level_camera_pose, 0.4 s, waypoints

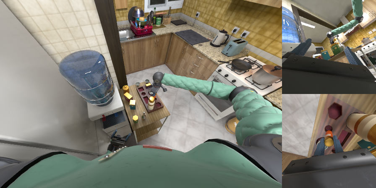R 130 714 516, -1 100 1, -55 0 -84, 27. L -151 816 188, 51 -73 45, 85 52 -12, 110. Base. Head -4 54. Camera 832, 0 81 58, 100 0 0
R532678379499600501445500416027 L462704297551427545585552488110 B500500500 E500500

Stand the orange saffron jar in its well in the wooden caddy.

R535681377500600500444500417000 E500499
